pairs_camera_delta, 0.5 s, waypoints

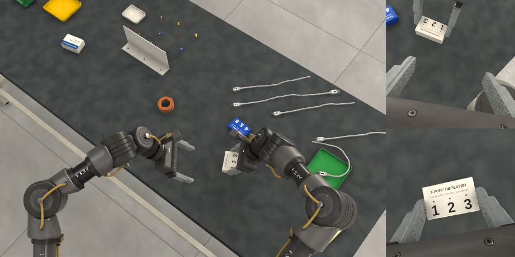R 129 107 1739, -45 31 83, 20 -88 44, 69. L -12 108 1637, 71 34 62, -3 89 -46, 96. Camera 1671, -8 -46 -89

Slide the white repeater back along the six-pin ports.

R: position x=+100 y=-96 z=+43 rotation rx=+2.4 ry=+11.8 rz=+22.0 grip=-10 | L: position x=+0 y=+0 z=+0
